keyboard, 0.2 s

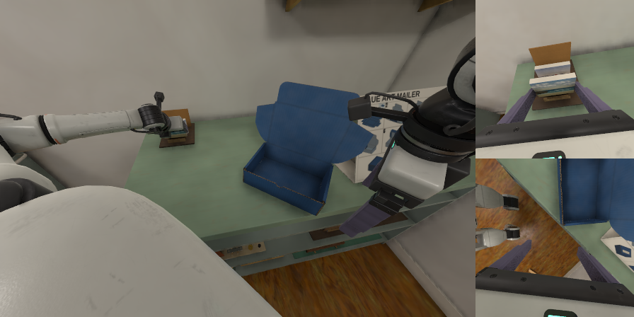R 249 284 174, 9 99 10, 68 -14 72, 120. L -289 391 609, -16 65 74, 98 1 20, 101. Base. Head 39 42. Camera 460, 0 68 74, 100 0 0

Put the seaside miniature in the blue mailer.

L> a1 r9 x7
